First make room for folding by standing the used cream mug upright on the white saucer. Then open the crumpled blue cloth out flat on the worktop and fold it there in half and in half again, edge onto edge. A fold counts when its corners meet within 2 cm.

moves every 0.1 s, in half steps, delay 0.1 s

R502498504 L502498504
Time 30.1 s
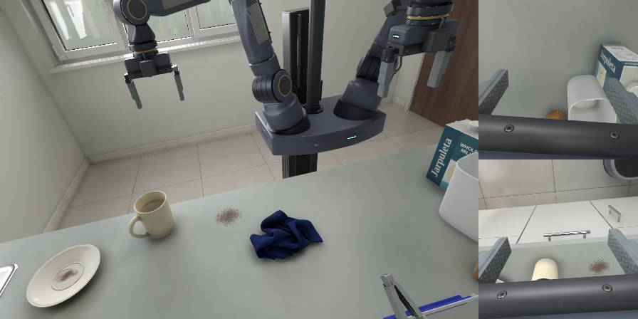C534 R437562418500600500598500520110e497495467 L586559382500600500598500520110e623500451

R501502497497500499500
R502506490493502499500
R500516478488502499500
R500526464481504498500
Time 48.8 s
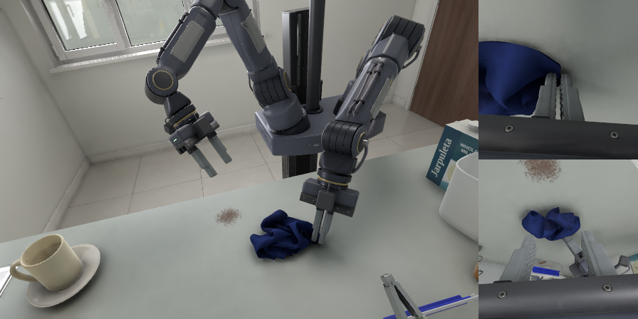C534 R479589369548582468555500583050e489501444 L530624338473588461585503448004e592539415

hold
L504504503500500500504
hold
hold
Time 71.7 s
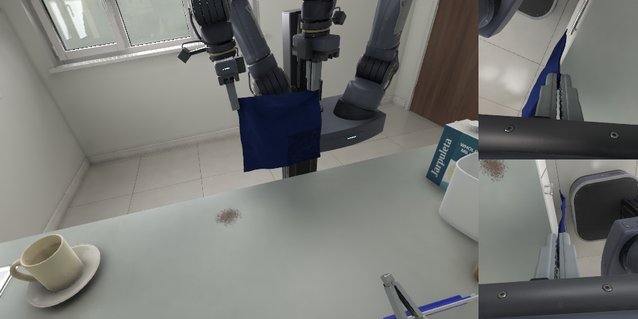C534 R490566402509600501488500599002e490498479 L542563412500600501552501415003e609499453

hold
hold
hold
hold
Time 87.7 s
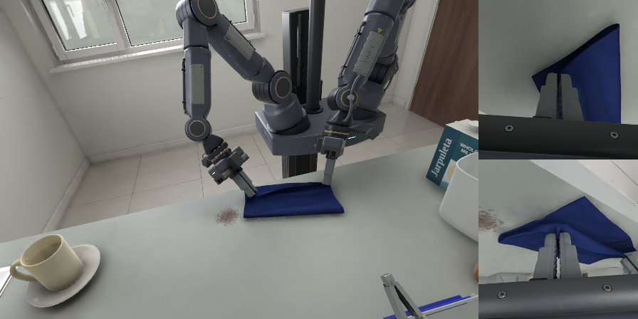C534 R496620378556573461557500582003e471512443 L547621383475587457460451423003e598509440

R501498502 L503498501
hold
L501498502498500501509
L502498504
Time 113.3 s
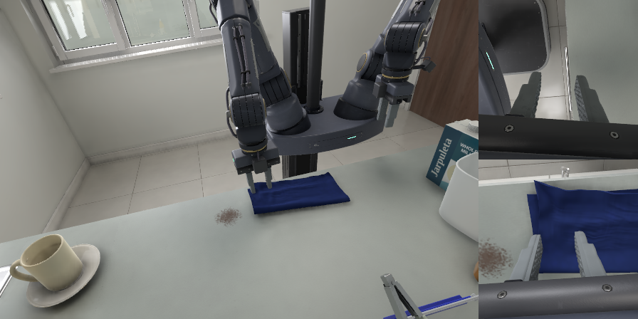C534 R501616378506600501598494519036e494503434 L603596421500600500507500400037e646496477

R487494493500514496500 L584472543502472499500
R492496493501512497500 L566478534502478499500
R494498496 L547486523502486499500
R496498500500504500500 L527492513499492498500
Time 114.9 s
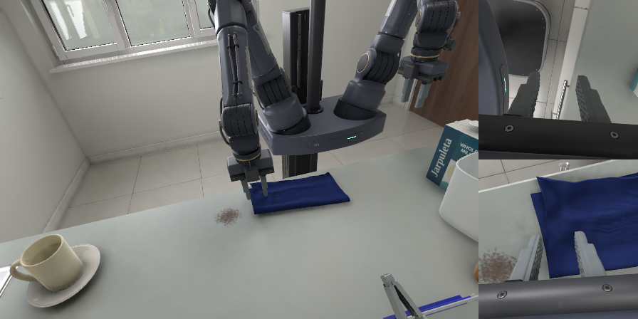C534 R498622377508600501599492508036e493505429 L622590430500600500528500404040e647497496

R501518502
R500510500500500500489
R503504501
R504504503499500498490
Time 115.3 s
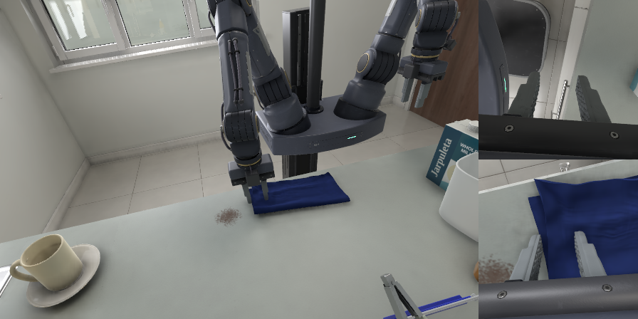C534 R498624376508600501599492508030e493506427 L622590430500600500528500404040e647497496

R506504504499500498490
R506504504500500500490 L501498502
R506504504500500500490
R506504504500500500490
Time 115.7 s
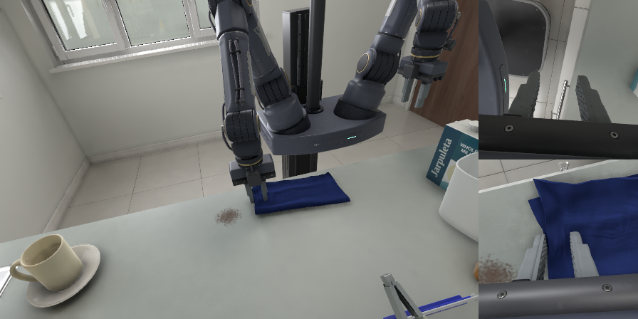C534 R499624377508600500599492508026e494506427 L622590430500600500528500404040e647497496

hold
R504502503502500499492
hold
R501504502499500498500
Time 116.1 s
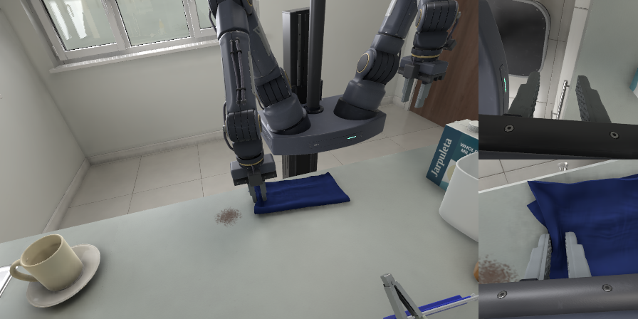C534 R500624377508600501599492508007e494506427 L622590430500600500528500404040e647497496

R501502502499500498497
R499502503500500500500
R499504503
hold
hold
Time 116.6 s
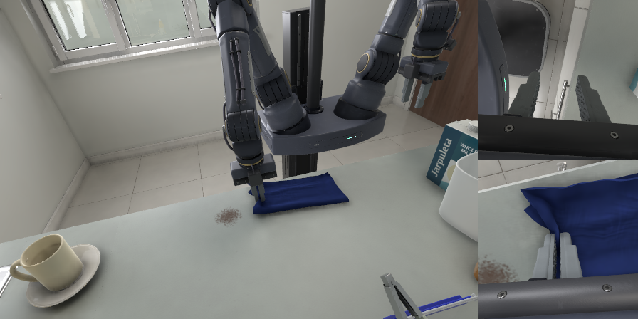C534 R500624377509600501599491508004e494506427 L622590430500600500528500404040e647497496

R502498504500500500507
R504490503499500503500
R508480503500500504500
R511472504500500504500
R508474503
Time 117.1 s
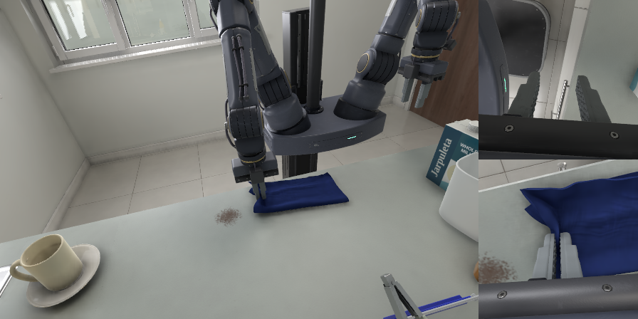C534 R501621377506600500599494508004e495504429 L622590430500600500528500404040e647497496

R505480502499500503500
hold
hold
hold
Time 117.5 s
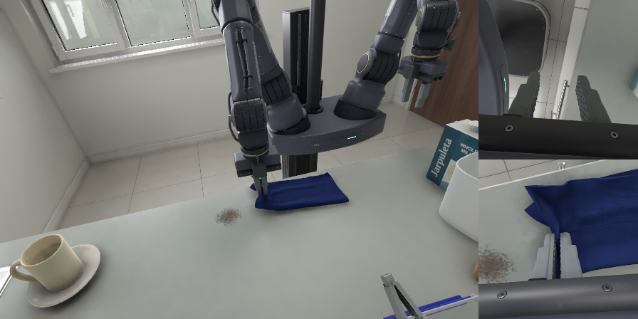C534 R502619377505600500600495508004e496503431 L622590430500600500528500404040e647497496

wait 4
R505496502499500503500
R513492503499500507500
R522484505500500513500
R534476505498500519500
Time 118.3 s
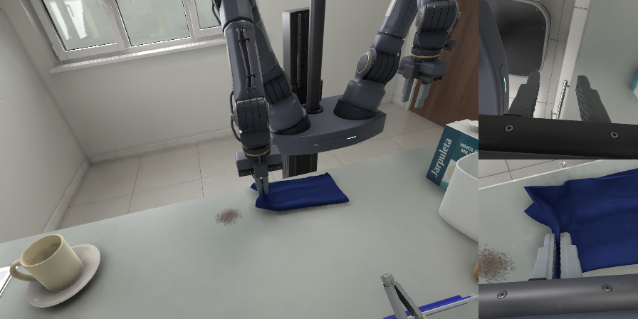C534 R504618377502600500600498508004e498502431 L622590430500600500528500404040e647497496

R548470507496498524500
R555470508497500530500e539490503
R562476507497500535500
R563480506496500538500
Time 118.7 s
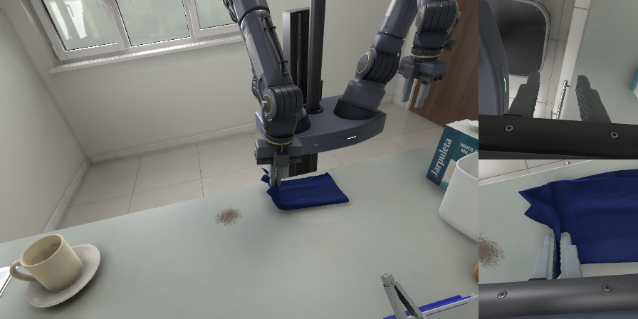C534 R514612378482598498598518508004e507500432 L622590430500600500528500404040e647497496

R564488508496500538500
R566496507496500538500
R563506509497500530500
R560510508497500526500
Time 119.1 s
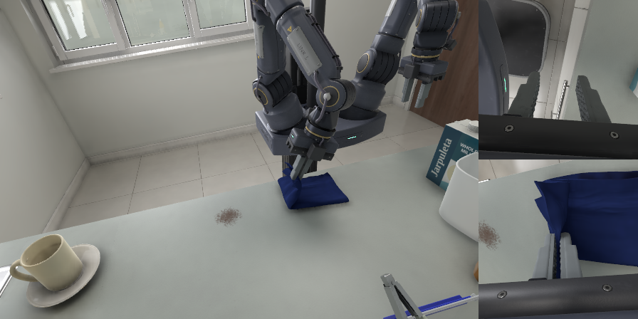C534 R528610379456590496589544508004e525502426 L622590430500600500528500404040e647497496

R548514507498500519500
R540514505498500514500
R526510503500502509500
R515506504500500504500
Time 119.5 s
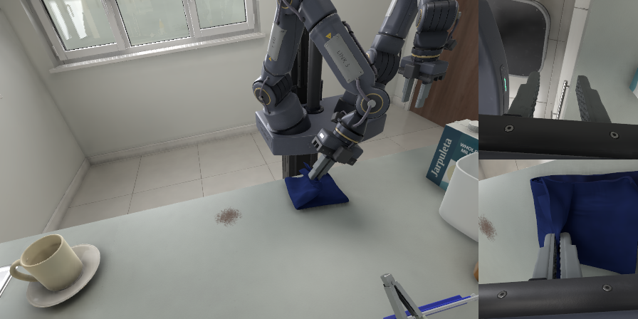C534 R538613380444583495583556507004e537506422 L622590430500600500528500404040e647497496

R506502504
R502500504500500500500
hold
hold
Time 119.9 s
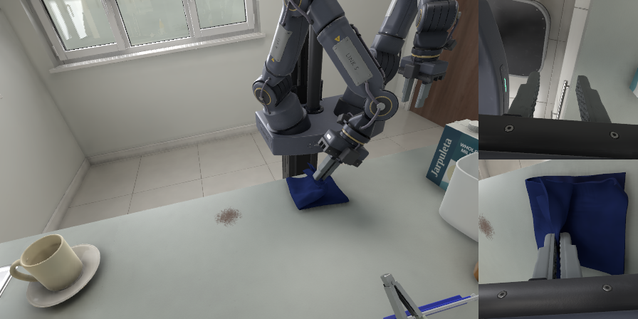C534 R540614380443582495582557507004e538507422 L622590430500600500528500404040e647497496

hold
R503502501
R510506502
R519512502
R523514502
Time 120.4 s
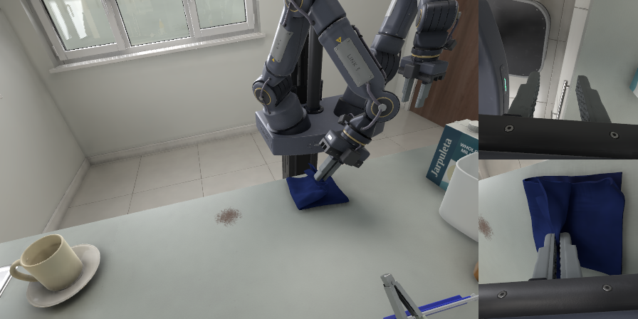C534 R541615380443582495582557507004e540508421 L622590430500600500528500404040e647497496

R521518503
R518520505
R513516503
R507510501
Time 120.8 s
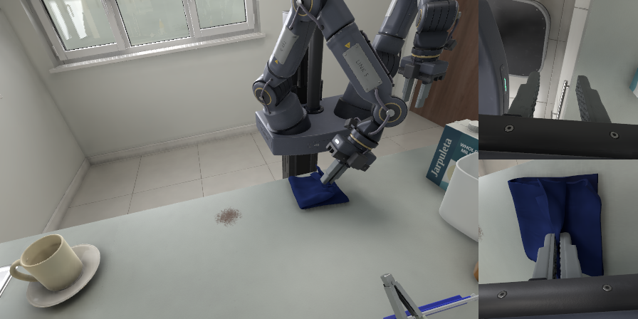C534 R546619380443582495582557507004e544511419 L622590430500600500528500404040e647497496

R503504501
hold
hold
R499498503500500500510
R501496502500500500525
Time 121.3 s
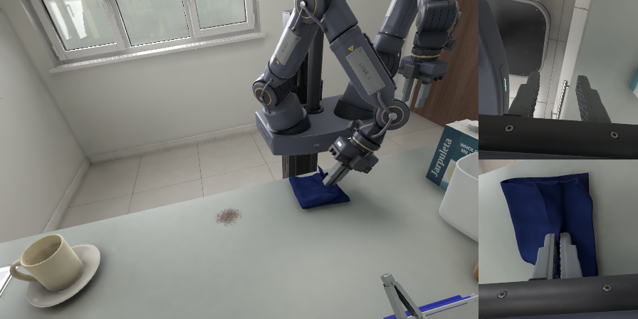C534 R547620380443582495582557507004e545511419 L622590430500600500528500404040e647497496

hold
R503498501499500498534
R502498504500500487500
R501500502502500472526
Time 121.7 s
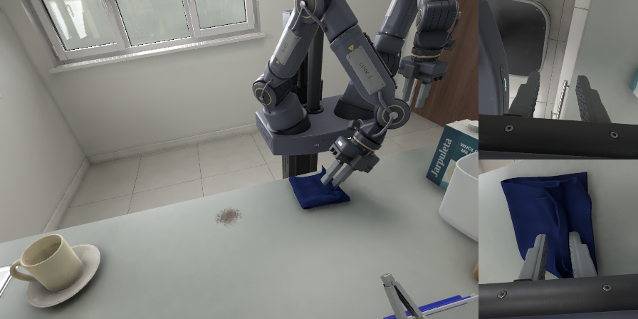C534 R548619380446584495584554507038e543510419 L623590430500600500528500404040e647497496

R498502501503500461500
R498502501505500455506
R499500503505500460500
R501498502503500470500
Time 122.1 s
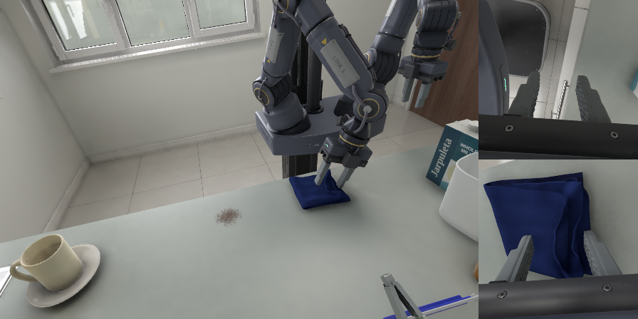C534 R547620380473596498596527508056e527506421 L622590430500600500528500404040e647497496

hold
R499498503500500496500
hold
hold
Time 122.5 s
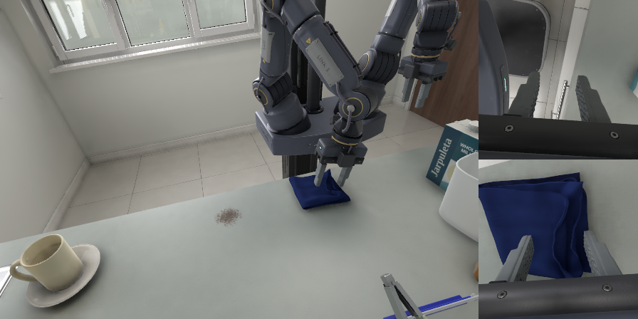C534 R548620381479598498597521508056e524505421 L622590430500600500528500404040e647497496

R507500505502500490500
R516500510501500479500
R525500514502500472500
R533502517503500470500
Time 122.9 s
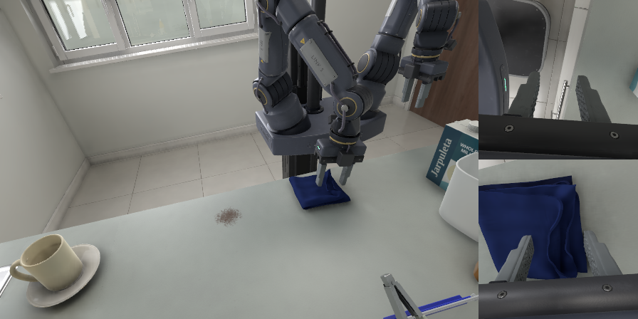C534 R551620382491600499599509508056e519504422 L622590430500600500528500404040e647497496

R535504512503500479500
R533506508502500490500
R530510505
R525512505
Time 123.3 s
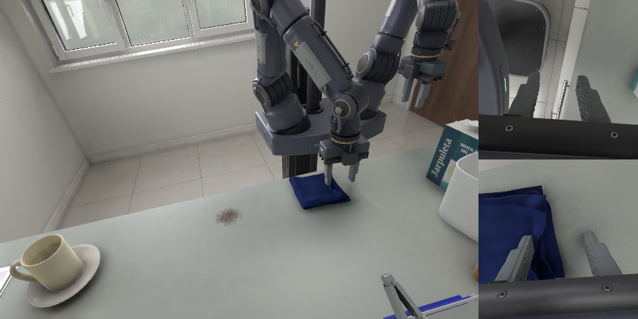C534 R558622384501600500600499508056e519505420 L622590430500600500528500404040e647497496

R517510503
R510510502
hold
hold
